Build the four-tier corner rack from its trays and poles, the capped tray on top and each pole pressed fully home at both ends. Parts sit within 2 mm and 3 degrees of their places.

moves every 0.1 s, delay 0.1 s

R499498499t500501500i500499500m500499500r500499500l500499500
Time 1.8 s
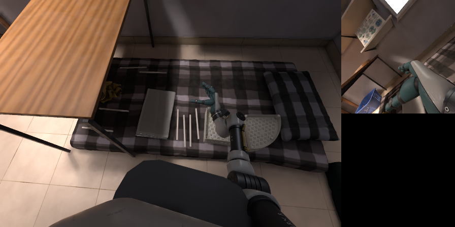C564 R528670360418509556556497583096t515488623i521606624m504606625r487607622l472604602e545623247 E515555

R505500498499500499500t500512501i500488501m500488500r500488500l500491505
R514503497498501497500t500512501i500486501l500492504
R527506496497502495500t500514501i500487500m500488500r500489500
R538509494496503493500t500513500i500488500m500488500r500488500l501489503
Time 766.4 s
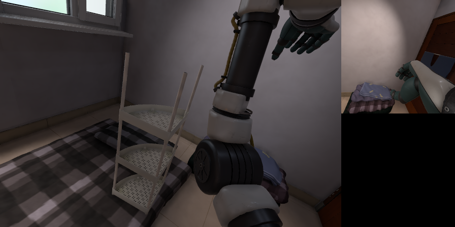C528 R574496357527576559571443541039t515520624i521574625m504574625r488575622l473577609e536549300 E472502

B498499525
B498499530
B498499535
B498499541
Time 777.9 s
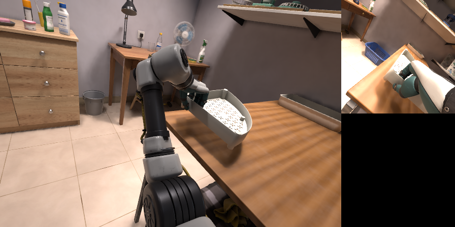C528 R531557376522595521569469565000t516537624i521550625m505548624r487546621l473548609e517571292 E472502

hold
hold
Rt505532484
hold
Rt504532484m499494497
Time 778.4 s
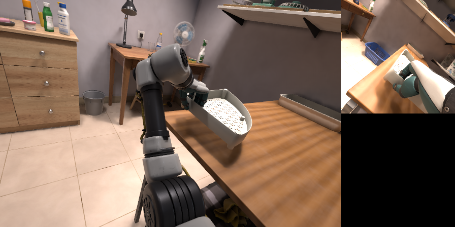C528 R531557376522595521569469565000t516538624i521550625m505548624r487546621l473548609e517571292 E472502

hold
Rt503532483
hold
hold
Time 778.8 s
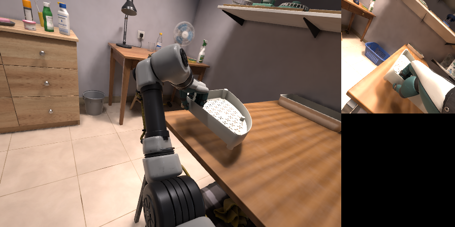C528 R531557376522595521569469565000t516538623i521550626m503548624r487546621l473548609e517572292 E472502

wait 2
R497489499501497499500
R494480499503493498500
R491471498504488498500
R489469497504485499500
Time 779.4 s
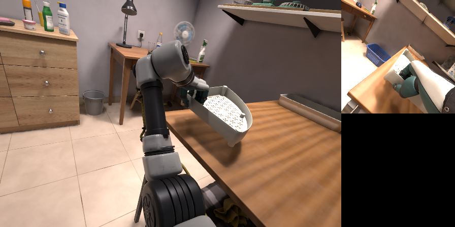C528 R529552377522594525565467569000t516538623i521550626m503548624r487546621l473548609e516570292 E472502

R489468498504482500500
R490471498503481501500
R491476498502481503500
R491480497501481504500
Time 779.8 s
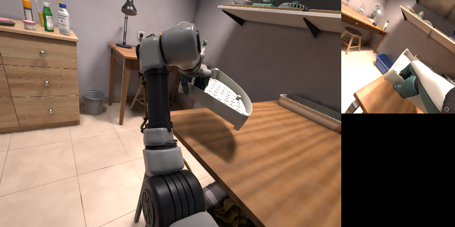C528 R525541377513593534546464581000t516538623i521550626m503548624r487546621l473548609e517567293 E472502

R491484496501481504500
R492487494501481503500
R494489491502481503500
R495490489503481502500
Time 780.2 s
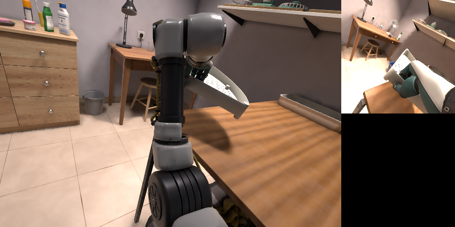C528 R520536376498593536524465591000t516538623i521550626m503548624r487546621l473548609e520566295 E472502

R497491487504483501500
R497491485505484500500
R499493486505488499500
R499494488505491498500
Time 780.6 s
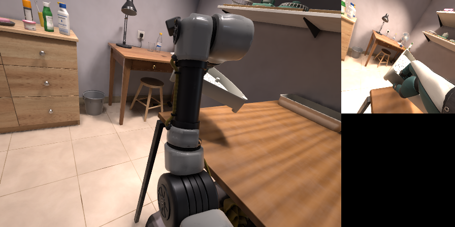C528 R519533371487591540502460592000t516538623i521550626m503548624r487546621l473547609e525570295 E472502

R500496493
hold
hold
hold
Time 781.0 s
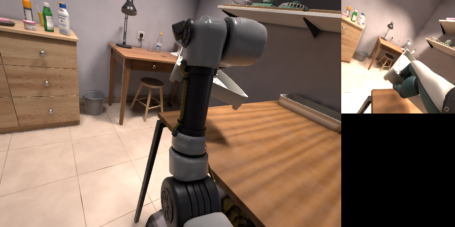C528 R519532369486590542497458591000t516538623i521550626m503548624r487546621l473547609e525571296 E472502

R499497498
R500494498501500500500
R500490498e502494498
R501485497e503488496
